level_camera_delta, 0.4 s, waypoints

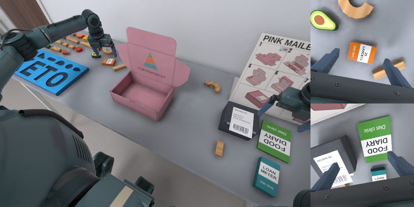R 418 418 243, 2 100 5, 85 0 -53, 110. L -294 477 728, 2 99 16, 99 1 -15, 100. Base. Camera 1303, -1 80 61, 100 1 0

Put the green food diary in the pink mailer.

R538555487494500502500 L500501500500500500500 B500500500
